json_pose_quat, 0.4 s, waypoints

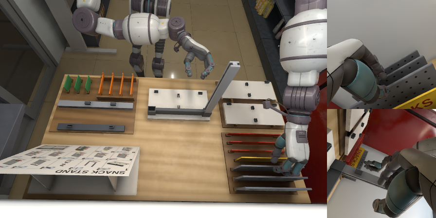R 544 377 1043, 99 7 -12, -6 99 11, 35, tips 21 30 153, 29 86 155, 5 86 155. L 838 728 994, 32 6 -95, -92 -20 -32, 15, tips 22 -40 153, 30 -76 155, 6 -76 154. Base. Camera 1056 322 1639, -46 -7 -89, -23 97 4
{"right": {"position": [0.544, 0.377, 1.043], "rotation": [0.659, 0.015, 0.749, 0.061], "gripper": 0.035, "thumb": [0.021, 0.030, 0.153], "index": [0.029, 0.086, 0.155], "middle": [0.005, 0.086, 0.155]}, "left": {"position": [0.838, 0.728, 0.994], "rotation": [0.124, -0.768, 0.619, -0.106], "gripper": 0.015, "thumb": [0.022, -0.040, 0.153], "index": [0.030, -0.076, 0.155], "middle": [0.006, -0.076, 0.154]}, "base": [0.000, 0.000, 0.000]}

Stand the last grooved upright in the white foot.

{"right": {"position": [0.553, 0.251, 1.051], "rotation": [0.538, 0.186, 0.820, 0.047], "thumb": [0.021, 0.031, 0.153]}, "left": {"position": [0.837, 0.729, 0.993], "rotation": [0.124, -0.768, 0.619, -0.105], "thumb": [0.022, -0.041, 0.153]}}
